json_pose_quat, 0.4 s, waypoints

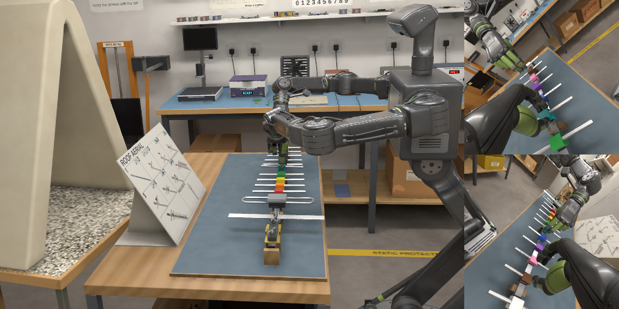R 473 -261 124, 1 -1 -100, 2 100 -1, 29, tips 15 25 124, 23 68 125, 7 69 125, -10 40 66, -21 39 60. L 472 -66 90, 2 0 -100, 1 100 0, 14, tips 16 -33 124, 24 -62 125, 7 -62 125, -10 -42 56, -22 -42 51. Base. Camera 379 1609 683, 15 -94 -31, -99 -14 -5
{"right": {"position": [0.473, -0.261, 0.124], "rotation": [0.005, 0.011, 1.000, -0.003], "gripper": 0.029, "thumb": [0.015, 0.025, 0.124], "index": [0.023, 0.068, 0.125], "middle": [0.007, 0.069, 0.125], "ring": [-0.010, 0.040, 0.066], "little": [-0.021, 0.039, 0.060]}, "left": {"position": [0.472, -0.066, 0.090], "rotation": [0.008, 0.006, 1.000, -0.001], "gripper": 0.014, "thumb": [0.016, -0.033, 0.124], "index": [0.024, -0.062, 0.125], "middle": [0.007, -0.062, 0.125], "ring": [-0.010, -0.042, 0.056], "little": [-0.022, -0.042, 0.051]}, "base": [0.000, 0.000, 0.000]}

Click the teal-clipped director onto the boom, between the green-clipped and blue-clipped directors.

{"right": {"rotation": [0.009, 0.011, 1.000, -0.001], "gripper": 0.028, "index": [0.023, 0.069, 0.126], "little": [-0.021, 0.039, 0.059]}, "left": {"position": [0.472, -0.066, 0.081], "gripper": 0.000, "thumb": [0.018, -0.058, 0.114], "index": [0.022, -0.051, 0.121], "middle": [0.006, -0.050, 0.120], "little": [-0.022, -0.041, 0.051]}}
